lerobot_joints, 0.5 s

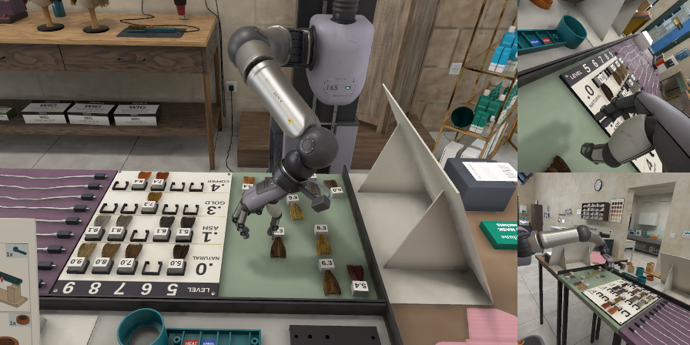R joints 110 23 49 66 -91 -90 124, 599 -223 936, 1 0 -100, 4 -100 0, 33, tips 13 16 105, 20 62 106, 6 63 105, -8 34 55. Torso joints 751. Base. Camera 1108 -225 1433, -82 0 -58, -1 100 1
{"j1.pos": 110.1, "j2.pos": 22.9, "j3.pos": 49.3, "j4.pos": 66.0, "j5.pos": -90.7, "j6.pos": -89.5, "j7.pos": 124.3, "grip.pos": 42, "thumb_x.pos": 12.7, "thumb_y.pos": 16.3, "thumb_z.pos": 104.6, "index_x.pos": 20.1, "index_y.pos": 62.3, "index_z.pos": 105.6, "middle_x.pos": 5.7, "middle_y.pos": 62.6, "middle_z.pos": 105.2, "ring_x.pos": -8.3, "ring_y.pos": 33.9, "ring_z.pos": 55.1, "t1.pos": 750.9, "forward.pos": 0.0, "left.pos": 0.0, "turn_left.pos": 0.0}

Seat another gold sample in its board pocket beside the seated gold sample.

{"j1.pos": 97.8, "j2.pos": -1.3, "j3.pos": 53.1, "j4.pos": 38.2, "j5.pos": -87.4, "j6.pos": -93.5, "j7.pos": 121.2, "grip.pos": 42, "thumb_x.pos": 12.9, "thumb_y.pos": 16.3, "thumb_z.pos": 104.6, "index_x.pos": 20.2, "index_y.pos": 62.6, "index_z.pos": 105.6, "middle_x.pos": 5.7, "middle_y.pos": 62.7, "middle_z.pos": 105.2, "ring_x.pos": -8.3, "ring_y.pos": 33.9, "ring_z.pos": 55.2, "t1.pos": 751.1, "forward.pos": 0.1, "left.pos": -0.1, "turn_left.pos": 0.0}
